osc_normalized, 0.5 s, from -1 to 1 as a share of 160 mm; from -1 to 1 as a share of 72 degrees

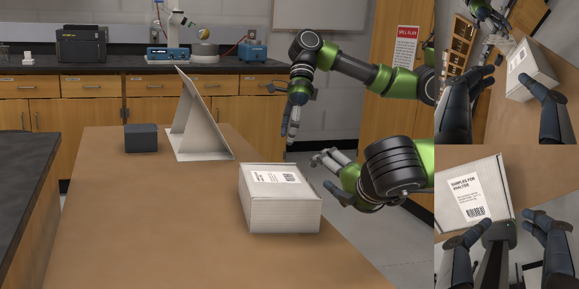R 477 -157 166, 13 1 -99, 2 -100 -1, 51, tips 0 -35 146, 12 33 147, -12 33 147. L 423 107 161, 43 -90 -13, -44 -8 -90, 40, tips 0 29 146, 12 -28 147, -12 -28 146. Base. Camera 570 940 464, 8 -95 -29, -99 -10 3

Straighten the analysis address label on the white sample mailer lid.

[0.001, -0.291, 0.085, -0.002, -0.043, 0.025, 0.20, 0.000, 0.000, 0.000, 0.000, 0.000, 0.000, 0.000, 0.000, 0.000, 0.000, -0.002, 0.000, 0.000, 0.000, 0.000, 0.38, 0.000, 0.000, 0.000, 0.000, 0.000, 0.000, 0.000, 0.000, 0.000, 0.000, 0.000, 0.000]
